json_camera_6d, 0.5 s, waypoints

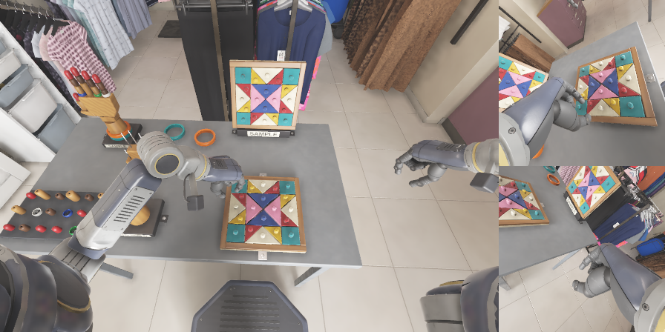R 401 26 551, 0 57 82, -54 -69 48, 15, tips 15 26 124, 15 68 125, 7 44 75, -10 40 66, -21 39 60. L -53 69 585, 0 57 82, -91 35 -24, 14, tips 15 -26 125, 15 -68 126, 6 -44 74, -10 -40 66, -22 -40 60. Base. Head 2 55. Camera 618, 0 -57 -82
{"right": {"position": [0.401, 0.026, 0.551], "rotation": [-0.839, 0.443, -0.314, -0.544, -0.689, 0.480], "gripper": 0.015, "thumb": [0.015, 0.026, 0.124], "index": [0.015, 0.068, 0.125], "middle": [0.007, 0.044, 0.075], "ring": [-0.010, 0.040, 0.066], "little": [-0.021, 0.039, 0.060]}, "left": {"position": [-0.053, 0.069, 0.585], "rotation": [0.421, 0.743, -0.521, -0.907, 0.346, -0.240], "gripper": 0.014, "thumb": [0.015, -0.026, 0.125], "index": [0.015, -0.068, 0.126], "middle": [0.006, -0.044, 0.074], "ring": [-0.010, -0.040, 0.066], "little": [-0.022, -0.040, 0.060]}, "base": [0.000, 0.000, 0.000], "head": [0.033, 0.957]}

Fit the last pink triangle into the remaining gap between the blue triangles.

{"right": {"position": [0.401, 0.026, 0.551], "rotation": [-0.839, 0.444, -0.313, -0.543, -0.688, 0.481], "gripper": 0.015, "thumb": [0.015, 0.026, 0.125], "index": [0.015, 0.068, 0.125], "middle": [0.007, 0.044, 0.075], "ring": [-0.010, 0.040, 0.066], "little": [-0.021, 0.039, 0.060]}, "left": {"position": [-0.159, 0.030, 0.567], "rotation": [0.674, 0.601, -0.430, -0.738, 0.553, -0.387], "gripper": 0.014, "thumb": [0.015, -0.026, 0.125], "index": [0.015, -0.067, 0.125], "middle": [0.006, -0.044, 0.074], "ring": [-0.010, -0.041, 0.066], "little": [-0.021, -0.039, 0.060]}, "base": [0.000, 0.000, 0.000], "head": [0.032, 0.957]}
